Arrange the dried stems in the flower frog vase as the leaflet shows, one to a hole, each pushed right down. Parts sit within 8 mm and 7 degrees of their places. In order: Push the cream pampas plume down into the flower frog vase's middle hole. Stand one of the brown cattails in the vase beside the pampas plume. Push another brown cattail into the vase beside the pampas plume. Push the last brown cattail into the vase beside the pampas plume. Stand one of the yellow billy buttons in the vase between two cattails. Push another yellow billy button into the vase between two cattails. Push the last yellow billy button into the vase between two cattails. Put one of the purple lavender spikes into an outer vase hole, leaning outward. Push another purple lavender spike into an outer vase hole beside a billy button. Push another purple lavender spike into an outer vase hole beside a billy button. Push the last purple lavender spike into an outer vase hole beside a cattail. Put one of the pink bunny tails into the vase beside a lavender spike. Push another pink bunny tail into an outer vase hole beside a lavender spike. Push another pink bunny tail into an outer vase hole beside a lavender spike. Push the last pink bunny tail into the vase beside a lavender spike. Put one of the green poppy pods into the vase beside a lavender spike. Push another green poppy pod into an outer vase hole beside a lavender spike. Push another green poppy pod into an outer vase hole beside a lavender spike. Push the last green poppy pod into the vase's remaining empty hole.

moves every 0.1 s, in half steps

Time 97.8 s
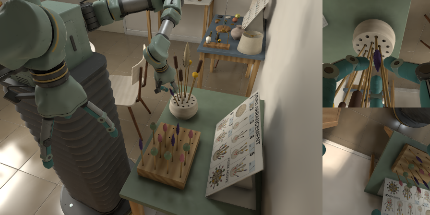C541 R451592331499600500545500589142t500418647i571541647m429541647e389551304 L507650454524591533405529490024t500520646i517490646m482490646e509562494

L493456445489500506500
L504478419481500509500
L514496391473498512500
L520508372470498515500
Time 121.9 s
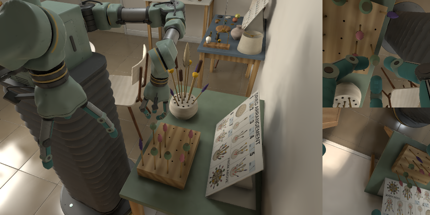C541 R451592331500600500545500589142t500418647i571541647m429541647e388551304 L488643398485599501410486459025t500521647i518490646m482490646e509575467

L414548411496538490500
L430540429495534491500
L451532451496528494500
L472520475497518497500
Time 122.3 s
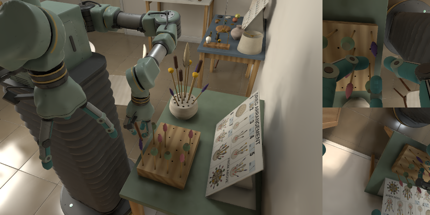C541 R451592331500600500545500589142t500418647i571541647m429541647e389551304 L476651385490599502403490478025t500521647i518490646m482490646e504578450

hold
hold
hold
L499496502500500500500
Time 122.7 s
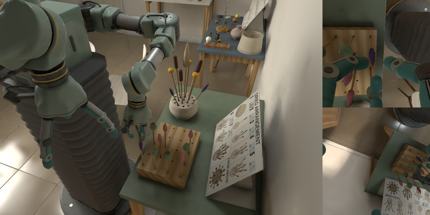C541 R451592331500600500545500589142t500418647i571541647m429541647e389551305 L475652384491600502402491482025t500521647i518490646m482490646e503579448

hold
hold
L504512506
L507528509
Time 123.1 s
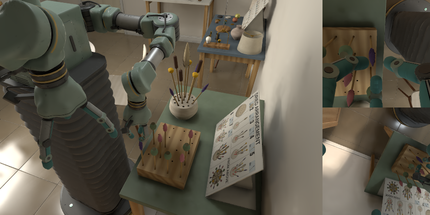C541 R451592331500600500545500589142t500418647i571541647m429541647e389551305 L475652384491600502402491482025t500521647i518490646m482490646e503579448

L506552511
L503566508t500497500i498501500m502501500
L500570504t500496498i496502498m504502498
L498560504t500498500i498501500m502501500
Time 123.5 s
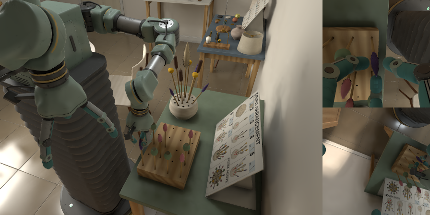C541 R451592331500600500545500589142t500418647i571541647m429541647e389551305 L476662385490600502402491482021t500518647i516491646m484490646e503585448

L499540502t500496498i496502498m504503498
Lt500501501i500500501m499500501
Lt500497499i496502499m504502499
Lt500498501i499501501m501500501
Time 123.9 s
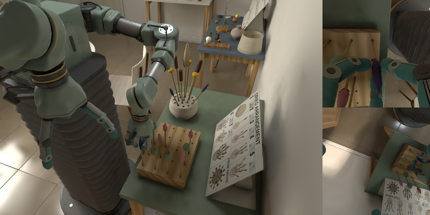C541 R451592331500600500545500589142t500418647i571541647m429541647e389551304 L476667385490600502402491482017t500517646i514492646m486492646e502589448

Lt500496501i497502501m502501501
Lt500497501m502501501
Lt500495500i497502500m503502500
Lt500499500i496502500m504502500
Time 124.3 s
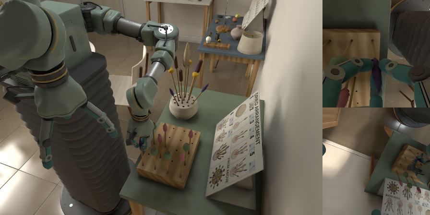C541 R451592331500600500545500589142t500418647i571541647m429541647e389551304 L476667385490600502402491482010t500513647i512493647m488493647e502589448

Lt500497498i496502498m503502498
Lt500493496i491505495m508505495
L498498504t500488494i486508491m513508492
Lt500488494i486509491m514508492
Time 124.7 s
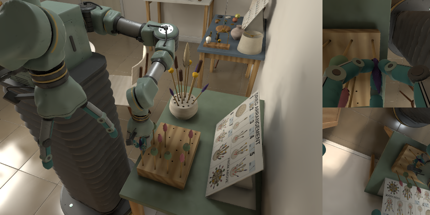C541 R451592331500600500545500589142t500418647i571541647m429541647e389551304 L476667385490600502402491482008t500512646i510494646m489494646e502589448

hold
hold
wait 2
L502498505
hold
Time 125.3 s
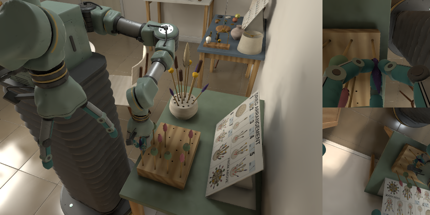C541 R451592331500600500545500589142t500418647i571541647m429541647e389551305 L476667385490600502402491482007t500512646i510494646m490494646e502589448

hold
hold
hold
L497466503
L495434502
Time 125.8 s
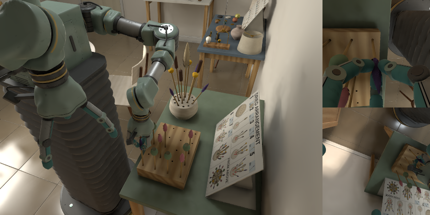C541 R451592331500600500545500589142t500418647i571541647m429541647e389551304 L476667385490600502402491482007t500512646i510494646m490494646e502588449

L493406501
L491404505
L493420521498494499500
L495442543496488500500
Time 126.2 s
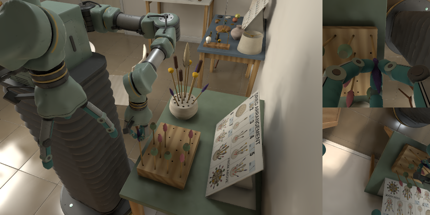C541 R451592331500600500545500589142t500418647i571541647m429541647e389551304 L475652385491600501402491481007t500512646i510494646m490494646e503578450

L503462580490480504500
L509474612488476508500
L514480634487474510500
L514482645488474512500
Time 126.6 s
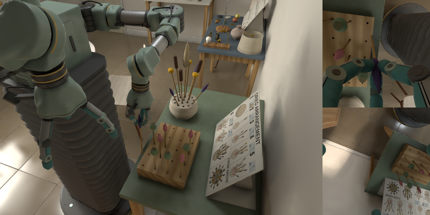C541 R451592331500600500545500589142t500418647i571541647m429541647e389551305 L476647400488599494405487470007t500512646i510494646m490494646e509577468

L515484648488476512500
L516486646489476511500
L516486646492476509500
L519486645492478508500
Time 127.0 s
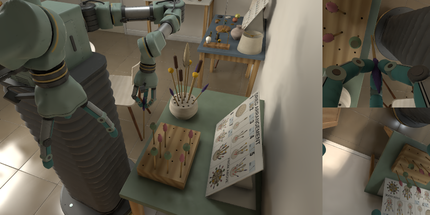C541 R451592331500600500545500589142t500418647i571541647m429541647e388551304 L479645423484598486411479459007t500512646i510494646m490494646e510579498

L519486645492478508500
L520486646491478505500
L520486646492476503500
L521486644493476501500
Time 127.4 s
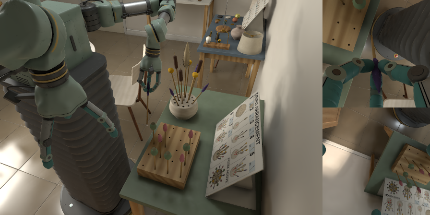C541 R451592331500600500545500589142t500418647i571541647m429541647e388551304 L483643446483596479418474449007t500512646i510494646m490494646e501580528

L522484642494474499500
L524484643495474496500
L527486642494472493500
L531488641494472489500
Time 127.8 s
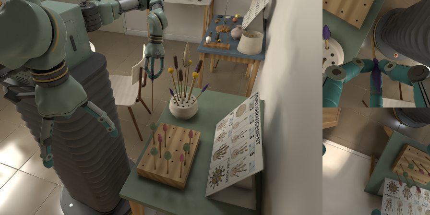C541 R451592332500600500545500589142t500418647i571541647m429541647e389551304 L487641469488595473426473439007t500512646i510494646m490494646e481580554

L534494639494468484500
L538498636493466480500
L543508625492464477500e357506570
L546516607491466475500e379510550
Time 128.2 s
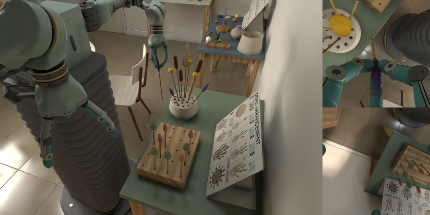C541 R451592332500600500545500589142t500418647i571541647m429541647e389551304 L494641491502595467436476427007t500512646i510494646m490494646e456580570

L545522582492470477500e412510532
L541524557493476480500e445510516
L527518533497484488500
hold
